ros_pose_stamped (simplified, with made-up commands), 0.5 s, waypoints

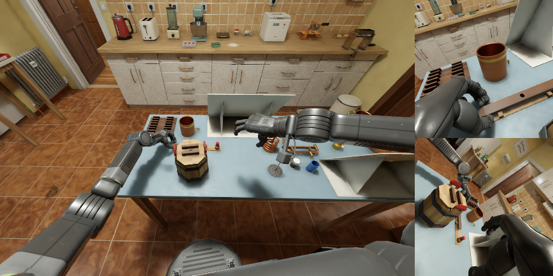R 422 -215 252, 34 1 -94, 63 74 23, 73, tips 15 2 124, 24 91 125, 7 91 125, -10 40 66, -22 39 59. L 624 96 28, -2 -41 -91, -99 16 -5, 25, tips 15 -27 124, 24 -67 125, 6 -66 126, -10 -40 66, -22 -39 60. Base. Head -8 48. Camera 71 -13 670, 66 -10 -74, -14 -99 0
right_pose: {position: {x: 0.4217, y: -0.2148, z: 0.2518}, orientation: {x: 0.355, y: 0.919, z: 0.065, w: 0.160}}
right_gripper: {position: 0.0735}
right_thumb: {thumb_x: 0.0151, thumb_y: 0.0024, thumb_z: 0.1244}
right_index: {index_x: 0.0238, index_y: 0.0912, index_z: 0.1254}
right_middle: {middle_x: 0.0068, middle_y: 0.0906, middle_z: 0.1251}
right_ring: {ring_x: -0.0097, ring_y: 0.0401, ring_z: 0.0658}
right_little: {little_x: -0.0217, little_y: 0.0388, little_z: 0.0591}
left_pose: {position: {x: 0.6244, y: 0.0962, z: 0.0277}, orientation: {x: 0.629, y: -0.748, z: 0.155, w: 0.144}}
left_gripper: {position: 0.0246}
left_thumb: {thumb_x: 0.0153, thumb_y: -0.0271, thumb_z: 0.1243}
left_index: {index_x: 0.0236, index_y: -0.0673, index_z: 0.1252}
left_middle: {middle_x: 0.0065, middle_y: -0.0661, middle_z: 0.1256}
left_ring: {ring_x: -0.0098, ring_y: -0.0402, ring_z: 0.0662}
left_little: {little_x: -0.0216, little_y: -0.0392, little_z: 0.0596}
base: {forward: 0.0000, left: 0.0000, turn_left: 0.000}
head: {pan: -0.145, tilt: 0.835}

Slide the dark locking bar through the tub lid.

right_pose: {position: {x: 0.4215, y: -0.2147, z: 0.2519}, orientation: {x: 0.354, y: 0.919, z: 0.065, w: 0.161}}
right_gripper: {position: 0.0733}
right_thumb: {thumb_x: 0.0150, thumb_y: 0.0025, thumb_z: 0.1244}
right_index: {index_x: 0.0238, index_y: 0.0910, index_z: 0.1254}
right_middle: {middle_x: 0.0068, middle_y: 0.0905, middle_z: 0.1251}
right_ring: {ring_x: -0.0098, ring_y: 0.0402, ring_z: 0.0659}
right_little: {little_x: -0.0211, little_y: 0.0388, little_z: 0.0583}
left_pose: {position: {x: 0.6246, y: 0.0958, z: 0.0248}, orientation: {x: 0.629, y: -0.748, z: 0.155, w: 0.143}}
left_gripper: {position: 0.0143}
left_thumb: {thumb_x: 0.0154, thumb_y: -0.0285, thumb_z: 0.1246}
left_index: {index_x: 0.0236, index_y: -0.0588, index_z: 0.1252}
left_middle: {middle_x: 0.0066, middle_y: -0.0620, middle_z: 0.1251}
left_ring: {ring_x: -0.0098, ring_y: -0.0402, ring_z: 0.0664}
left_little: {little_x: -0.0214, little_y: -0.0393, little_z: 0.0595}
head: {pan: -0.147, tilt: 0.834}
